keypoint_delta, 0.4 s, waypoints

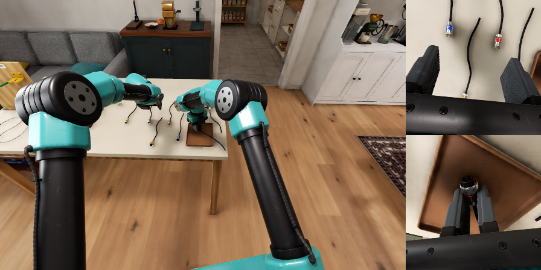R -29 671 720, 0 100 0, 81 1 59, 14. L -260 547 749, 1 87 50, 100 1 -4, 80. Camera 703, 0 71 70, 100 0 0

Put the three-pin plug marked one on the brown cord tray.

R497513504511499507489499492 L500500500501500499501500499
